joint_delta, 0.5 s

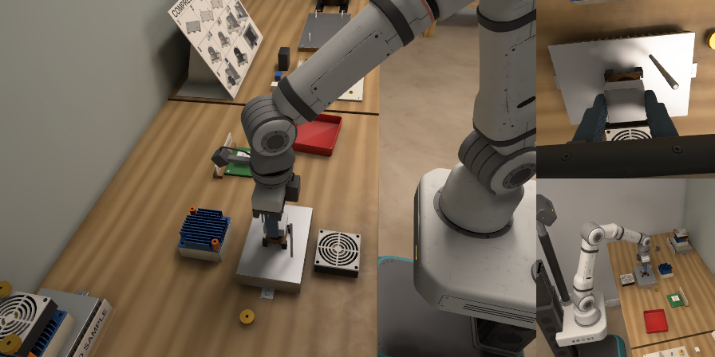R joints -30 14 112 -1 53 27, 457 223 93, 0 -1 -100, 6 -100 1, 39. Torso joints 360. Camera 324 642 650, 22 -67 -71, -96 -26 -6

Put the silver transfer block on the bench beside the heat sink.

R522426450501623476494
